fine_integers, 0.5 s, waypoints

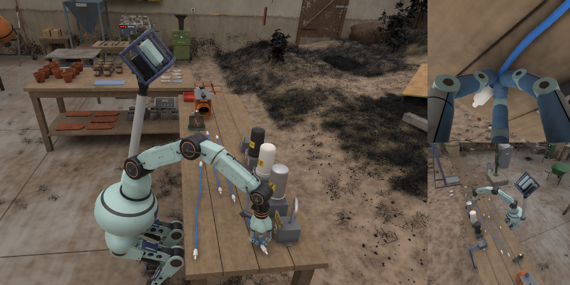R 508 -411 28, 8 -10 -99, 95 31 5, 2, tips 0 -12 145, 7 6 144, -3 5 146. Base. Camera 161 -1235 1015, 13 86 -50, 99 -12 4
50772,-41053,2842,17705,24449,-486,191,0,-1201,14527,656,637,14446,-310,480,14642,0,0,0

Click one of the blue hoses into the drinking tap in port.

49423,-39809,4437,11518,27972,-2212,1478,0,699,13527,-1344,-763,12946,1990,-1220,12642,-44,-22,0
